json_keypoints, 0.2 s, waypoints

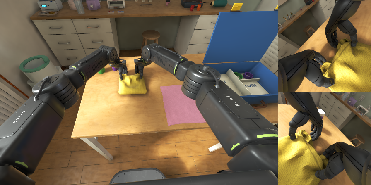R 677 -48 26, -27 7 -96, 92 33 -23, 49, tips 13 8 104, 18 70 105, 3 71 105, -11 71 102, -23 73 91. L 674 51 27, -26 -7 -96, -91 34 23, 52, tips 13 -7 104, 18 -72 105, 3 -72 105, -10 -72 102, -24 -73 92. Base. Camera 131 -6 540, 62 -5 -79, -8 -100 0
{"right": {"points": [708.9, -56.8, 141.7, 645.3, -59.5, 34.2, 708.8, -36.4, 18.4], "thumb": [12.5, 8.5, 104.4], "index": [17.7, 70.2, 105.5], "middle": [3.2, 70.6, 105.1], "ring": [-10.8, 70.6, 102.5], "little": [-22.9, 73.0, 91.5]}, "left": {"points": [706.0, 59.4, 142.6, 641.6, 63.1, 35.2, 707.2, 38.8, 19.0], "thumb": [12.6, -7.4, 104.4], "index": [18.2, -71.8, 105.2], "middle": [3.1, -71.8, 105.3], "ring": [-10.3, -72.0, 102.3], "little": [-23.5, -73.5, 91.7]}, "base": [0.0, 0.0, 0.000]}

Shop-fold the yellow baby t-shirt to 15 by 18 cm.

{"right": {"points": [708.6, -55.9, 135.9, 645.4, -59.0, 28.1, 709.3, -35.8, 12.5], "thumb": [12.6, 8.7, 104.4], "index": [17.7, 70.0, 105.5], "middle": [3.2, 70.3, 105.2], "ring": [-10.8, 70.4, 102.5], "little": [-22.9, 72.1, 91.5]}, "left": {"points": [706.1, 59.3, 135.6, 641.7, 63.2, 28.3, 707.6, 38.9, 12.0], "thumb": [12.5, -7.8, 104.3], "index": [18.1, -70.5, 105.2], "middle": [3.1, -72.0, 105.3], "ring": [-10.5, -71.9, 102.3], "little": [-23.3, -72.7, 91.7]}, "base": [-0.1, 0.6, 0.000]}
